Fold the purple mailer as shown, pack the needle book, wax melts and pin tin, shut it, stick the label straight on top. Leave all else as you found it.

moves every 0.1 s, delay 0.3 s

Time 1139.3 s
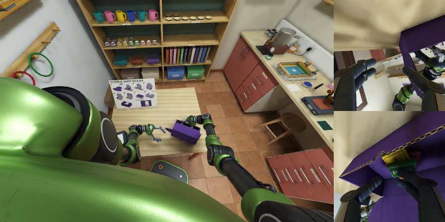C560 R538739342453586477563514424033t500475645i512526647m488524646e564646270 L491732322586534463549460578058t500538645i512463647m488463647e452658272

L518495521499499501500
Ri500520503 L522496522496498502500
Ri500519504 L526496518492497503500
L531495509487496506500
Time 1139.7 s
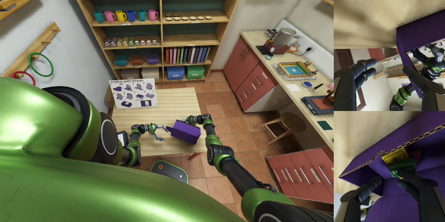C560 R538739342453586477563514424033t500475645i512526647m488524646e564646271 L495731325587534464548461578058t500538645i512463647m488463647e453659271

Ri500518504 L534492502484495507500
Ri500517503 L534491494482494508500t500505501
Ri500516503 L532491489483495507500t500509502
Ri500512503 L523493490488496505500t500512502
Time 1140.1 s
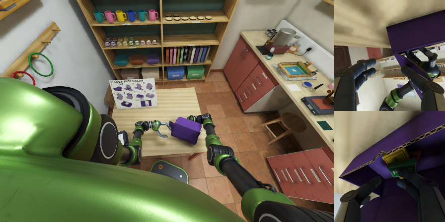C560 R539739342454586477563514424034t500475645i512527647m488524646e564646270 L504729330586534463547471583053t500533645i512463647m488463647e453658272

Ri500508503 Lt500513502
Ri500505503 Lt500515502
Ri500503503 Lt500515501
Ri500501503 Lt500516501
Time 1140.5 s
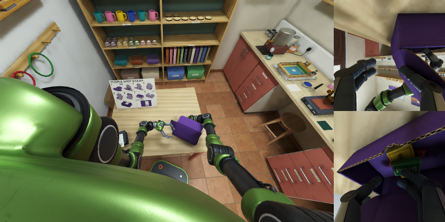C560 R539738343454586477564513424037t500475645i512534648m488524646e564646271 L511726328586534462544488589051t500531645i512463647m488463647e454659265

Ri500499503 Lt500517501
Ri500498502 Lt500518501
Ri500496502 L501501501501501500500t500518500
Ri500499502 L495503499503502500500t500513500
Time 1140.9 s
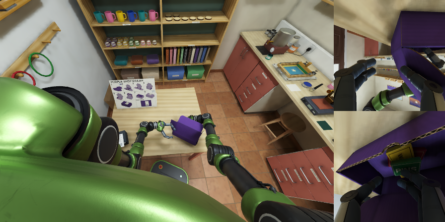C560 R539738343455586477564513424036t500475645i512533648m488524646e564646271 L512726327586534462543489590053t500533645i512463647m488463647e454659263

Ri500499502 L490505498504502499500
Ri500499502 L486506499506502498500
Ri500499502 L483506499506502497500t500507499
L482506498506502497500t500503499
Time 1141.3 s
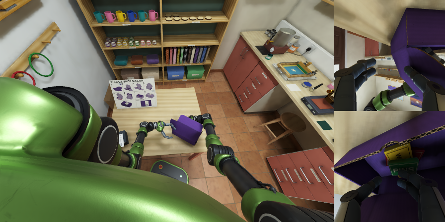C560 R539739342454586477564513424033t500475645i512527647m488524646e564646271 L511726327586534462544488589062t500542646i512463647m488463647e454659263

L480506497507502497500t500499499
Ri500499502 L478507497509503497500t500492500
L477507497510503496500t500490500
Ri500498502 L476507497510503495500
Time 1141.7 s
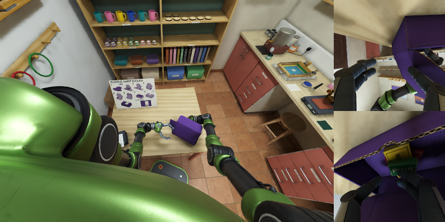C560 R539739342454586477563513424033t500475645i512526647m488524646e564646271 L506728326586534463545480587069t500549646i512463647m488463647e453659265

L476507497510503495500t500495500
L477506498510503496500
Ri500498501 L482505499508503497500
Ri500497501 L489503499505502498500
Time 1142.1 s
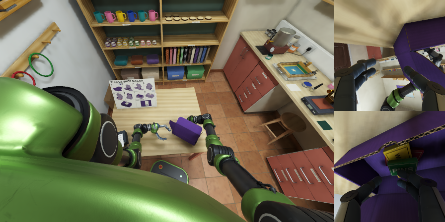C560 R539739342454586477563513424033t500475645i512526647m488524646e563646271 L499731325587534464547469583060t500540645i512463647m488463647e453659268

hold
hold
hold
Ri500500503
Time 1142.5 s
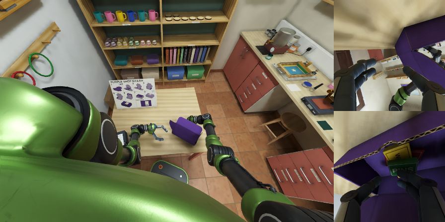C560 R539739342454586477563513424032t500475645i512524646m488524646e564646271 L493732325587534465547460579058t500538646i512463647m488463647e452659272

Ri500502503
Ri500504504
hold
Ri500508504
Ri500510505
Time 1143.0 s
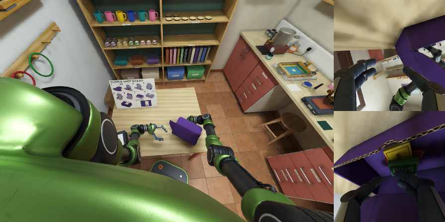C560 R539739342454586477563514424029t500475645i512518645m488524646e564646270 L493732325587534464548460578058t500538646i512463647m488463647e452658272

Ri500512505
Ri500513505
Ri500514505
Ri500516505
Ri500517505
Ri500518505
Ri500519505 L500498505500502500500
Ri500520505 L500495514500503500500
Ri500521505 L500491523500505500500
Ri500522505 L500489528500506500500
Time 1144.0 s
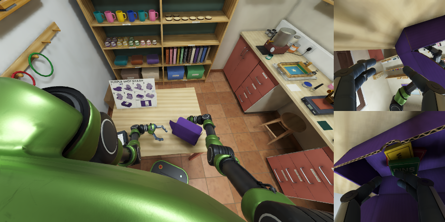C560 R538739342453585477563514424029t500475645i512518645m488524646e564646270 L493732324587534464548460578058t500538646i512463647m488463647e452658272

Ri500523504 L500488529500506500500
Ri500524504 L499488530500506500500
Ri500524504 L500488529500506500500
Ri500525504 L501488527500506500500
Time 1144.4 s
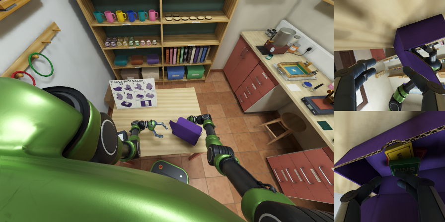C560 R538739342453585477563514424030t500475645i512519646m488524646e564646270 L493729331585534460552460576058t500538646i512463647m488463647e451658279

L504490521
Ri500526504 L508493513501503501500
L513496506
Ri500526504 L516498503
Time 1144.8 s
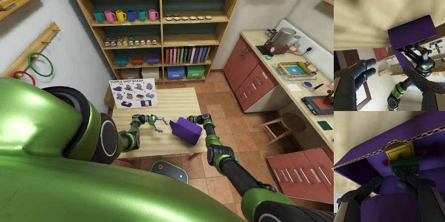C560 R538739342453585477563514424030t500475645i512521645m488524646e564646270 L493726340582534454557460572058t500538646i512463647m488463647e449655290

Ri500527504 L520499503499500500500
L523499504497499501500
Ri500528504 L527497503495499503500
L529496499494498504500t500501500
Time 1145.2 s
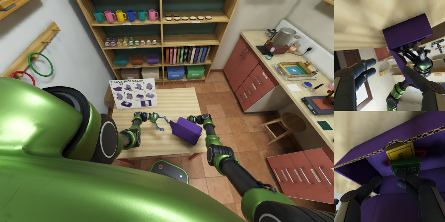C560 R538739342453585477563515424031t500475645i512521645m488524646e564646270 L497725343581534453558460571058t500538645i512463647m488463647e450654293

Ri500529504 L524495497494498504500
L516496497
Ri500529504 Lt500505501
hold
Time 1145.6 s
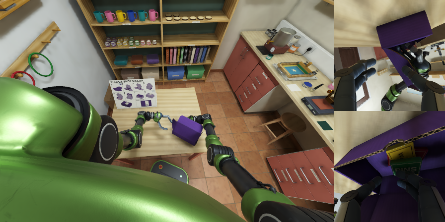C560 R538739342453585477563514424031t500475645i512522646m488524646e564646270 L505724344581534452558466574055t500535645i512463647m488463647e453654293

Ri500526504 Lt500506501
hold
Lt500507501
Ri500525504 L502499498
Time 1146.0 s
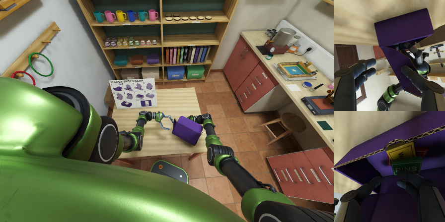C560 R539738342453586477563514424032t500475645i512525646m488524646e564646270 L507723344581534452558469575055t500535645i512463647m488463647e454655290

L502497496t500508501
L503496494
L503495493500500500500t500508500
Ri500524504 L502495492
L502495492t500504500
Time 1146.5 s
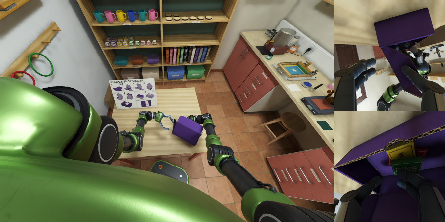C560 R539738342453586477563514424032t500475645i512525646m488524646e564646270 L507723343581534452558469575057t500537646i512463647m488463647e454656289

L503496492499500500500
L505496493499499501500t500501500
Ri500523504 L506497493t500499500
L506497493499500501500
